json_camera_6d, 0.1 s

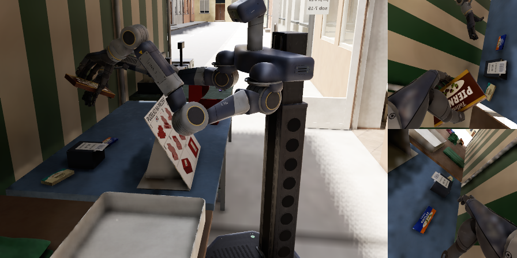R -438 -122 1701, -4 94 33, -31 30 -90, 96, tips 15 -37 106, 21 129 107, 4 130 108, -12 130 104, -31 125 83. L -337 -147 1192, -48 87 14, 62 44 -65, 80, tips 15 -1 124, 21 -95 126, 4 -96 125, -12 -96 121, -28 -92 108. Base. Camera 1398, -1 -95 -31
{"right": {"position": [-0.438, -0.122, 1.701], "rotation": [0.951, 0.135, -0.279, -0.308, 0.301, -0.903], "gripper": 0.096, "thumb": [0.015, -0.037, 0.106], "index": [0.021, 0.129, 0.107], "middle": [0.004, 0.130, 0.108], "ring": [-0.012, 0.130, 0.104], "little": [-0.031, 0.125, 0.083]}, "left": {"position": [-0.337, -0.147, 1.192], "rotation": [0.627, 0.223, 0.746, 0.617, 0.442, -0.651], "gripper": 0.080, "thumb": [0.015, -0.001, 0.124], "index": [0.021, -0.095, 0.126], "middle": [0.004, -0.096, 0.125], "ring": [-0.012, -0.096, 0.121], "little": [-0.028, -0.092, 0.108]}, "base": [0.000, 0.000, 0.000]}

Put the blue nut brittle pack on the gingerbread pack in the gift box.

{"right": {"position": [-0.430, -0.081, 1.698], "rotation": [0.951, 0.136, -0.279, -0.308, 0.299, -0.903], "gripper": 0.096, "thumb": [0.015, -0.036, 0.107], "index": [0.021, 0.129, 0.107], "middle": [0.004, 0.130, 0.108], "ring": [-0.012, 0.130, 0.104], "little": [-0.031, 0.125, 0.084]}, "left": {"position": [-0.337, -0.148, 1.192], "rotation": [0.627, 0.223, 0.746, 0.617, 0.442, -0.651], "gripper": 0.065, "thumb": [0.014, -0.013, 0.125], "index": [0.021, -0.089, 0.127], "middle": [0.004, -0.092, 0.125], "ring": [-0.012, -0.094, 0.122], "little": [-0.028, -0.092, 0.108]}, "base": [0.000, 0.000, 0.000]}
